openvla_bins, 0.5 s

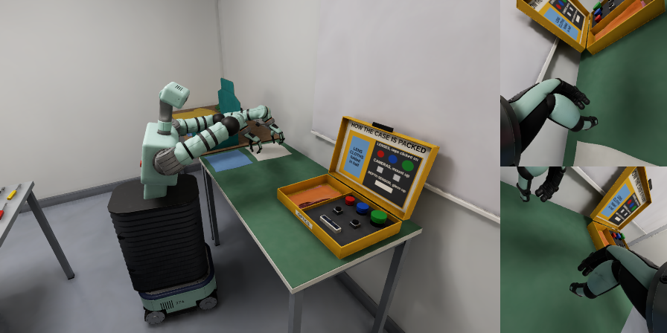R 30 -91 1516, 4 88 47, 87 20 -45, 25, tips 13 21 104, 18 59 105, 4 58 105. L 166 -150 1613, 5 88 47, -87 -20 46, 26, tips 13 -20 105, 18 -58 106, 3 -59 105. Base. Camera 1556, -4 -89 -46

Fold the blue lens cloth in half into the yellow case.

126 127 129 128 128 128 82 128 128 128 128 128 128 128 128 128 126 127 129 128 128 128 82 128 128 128 128 128 128 128 128 128 123 135 130
